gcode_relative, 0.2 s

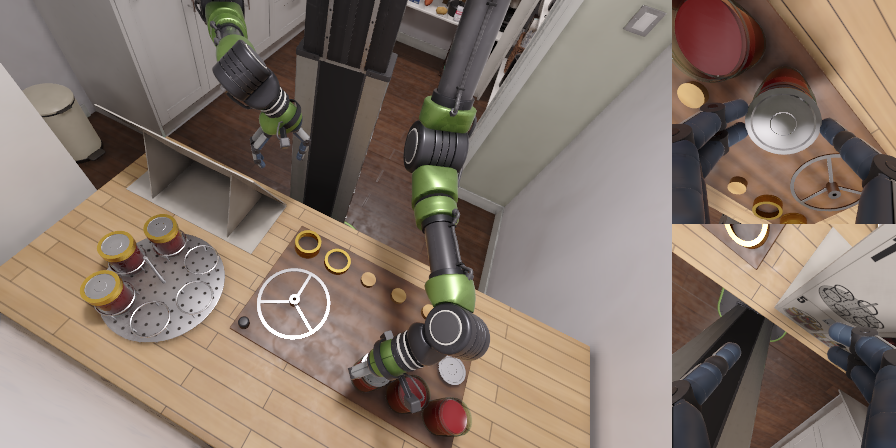R 183 -71 231, 0 0 -100, 53 -85 0, 77, tips 0 -48 146, 12 46 146, -12 46 147. L 552 275 121, -1 1 -100, 51 -86 -2, 62, tips 0 40 145, 12 -39 146, -12 -39 147. Base. Camera 703 122 800, -56 -2 -83, -26 95 15

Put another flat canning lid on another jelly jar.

T1 G91 G1 X-0.3 Y0.0 Z0.1 A0.0 B0.0 C0.0 S77.0
T2 G91 G1 X-0.3 Y-0.2 Z-1.0 A0.0 B0.0 C0.0 S58.9
